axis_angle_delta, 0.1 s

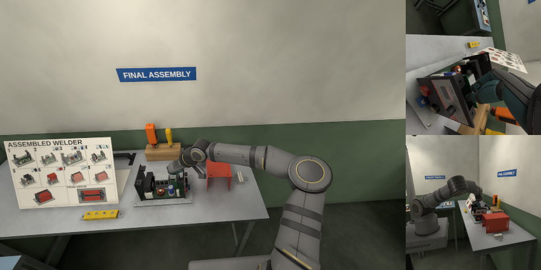R 486 235 127, 43 0 -90, -13 99 -6, 0, tips 13 36 105, 17 46 105, 3 44 105. Base. Camera 25 153 715, 77 -5 -64, -7 -100 0

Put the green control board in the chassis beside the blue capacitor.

position: 0.0 0.1 -0.5; rotation: -0.86 -0.11 -0.50 3.0; thumb: -0.1 1.4 -0.5; index: 0.0 -0.9 -0.4; middle: 0.1 -0.6 -0.3
base: 0.0 0.0 0.0
